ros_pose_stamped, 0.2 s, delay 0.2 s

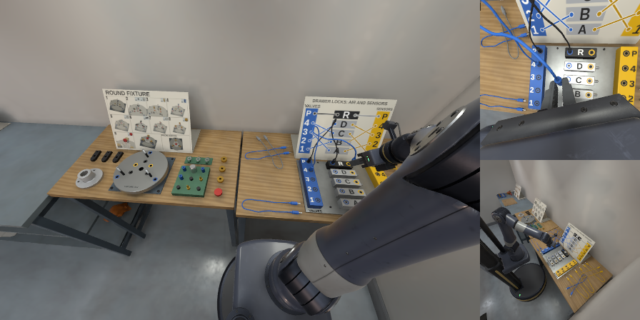R 414 -244 190, 43 14 -89, 31 -95 1, 12. Base. Camera 16 157 662, 63 4 -78, 6 -100 0
pose: {position: {x: 0.4137, y: -0.2439, z: 0.1896}, orientation: {x: -0.960, y: -0.156, z: -0.228, w: 0.033}}
gripper: {position: 0.0118}
base: {forward: 0.0000, left: 0.0000, turn_left: 0.000}

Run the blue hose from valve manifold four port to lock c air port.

pose: {position: {x: 0.4151, y: -0.2557, z: 0.1248}, orientation: {x: -0.926, y: -0.159, z: -0.338, w: 0.054}}
gripper: {position: 0.0000}
